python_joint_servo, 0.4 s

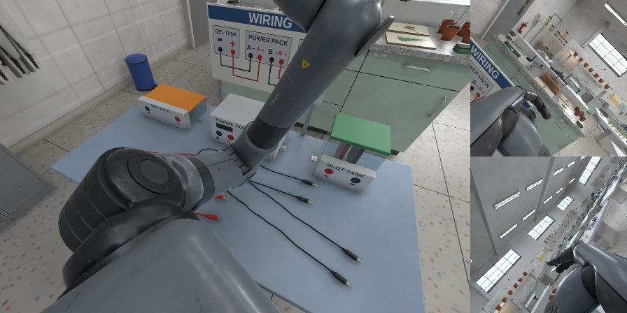R joints 108 82 -61 135 -145 74 -6, 510 -44 569, 71 69 12, 68 -72 12, 96, tips 17 -13 122, 29 106 123, 6 107 125, -18 107 121. L joints 44 20 -2 131 0 -98 110, 582 215 494, 83 -53 -17, -52 -85 12, 39, tips 17 -6 120, 27 -79 113, 6 -44 75, -13 -40 67. Torso joints 615. Base. Head 49 49. Camera 102 59 567, 43 50 -75, 75 -66 0
right.servo_j([1.888, 1.432, -1.066, 2.352, -2.536, 1.293, -0.106])
right.gripper.move(0.096)
right.move_thumb(0.017, -0.013, 0.122)
right.move_index(0.029, 0.106, 0.123)
right.move_middle(0.006, 0.107, 0.125)
right.move_ring(-0.018, 0.107, 0.121)
left.servo_j([0.762, 0.348, -0.036, 2.294, 0.001, -1.710, 1.928])
left.gripper.move(0.039)
left.move_thumb(0.017, -0.006, 0.120)
left.move_index(0.027, -0.079, 0.113)
left.move_middle(0.006, -0.044, 0.075)
left.move_ring(-0.013, -0.040, 0.067)
torso.move(0.615)
base.move(0.000, 0.000, 0.000)
head.move(0.853, 0.849)

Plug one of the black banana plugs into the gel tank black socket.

right.servo_j([1.887, 1.433, -1.065, 2.352, -2.536, 1.292, -0.106])
left.servo_j([0.788, 0.361, -0.115, 2.278, 0.130, -1.887, 1.830])
left.gripper.move(0.017)
left.move_thumb(0.017, -0.024, 0.108)
left.move_index(0.026, -0.069, 0.109)
left.move_ring(-0.013, -0.041, 0.067)
head.move(0.850, 0.849)
